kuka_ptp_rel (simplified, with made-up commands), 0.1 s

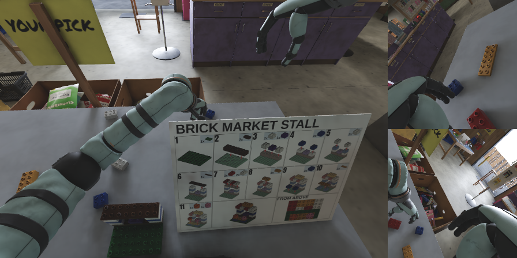R joints 89 68 -27 107 126 -120 73, 520 -198 1121, 0 0 -100, 91 42 0, 52, tips 13 7 104, 18 71 105, 3 71 105. L joints 72 17 -39 84 66 -95 53, 592 -56 853, 0 0 -100, -81 58 0, 67, tips 13 1 105, 18 -79 106, 4 -79 105. Torso joints 162. Base. Camera 202 -8 1270, 64 -6 -77, -7 -100 2

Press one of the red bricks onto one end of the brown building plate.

R: GRIP(51.9)
L: PTP_REL {A1 -1.00, A2 -0.05, A3 -0.49, A4 0.01, A5 -1.12, A6 1.17, A7 -0.45}
L: GRIP(67.4)
